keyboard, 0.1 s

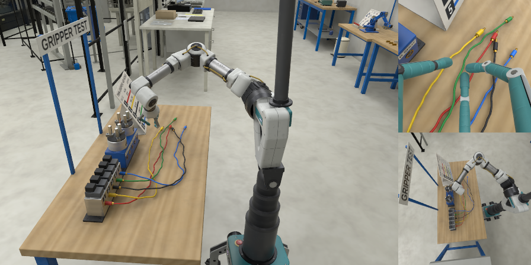R -234 778 1470, -1 78 62, 100 -4 7, 18, tips 0 -29 199, 7 4 199, -8 5 200. Base. Camera 917, 1 49 87, 100 -1 0

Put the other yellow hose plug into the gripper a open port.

> d1 f7 w16 e2 l1 x1
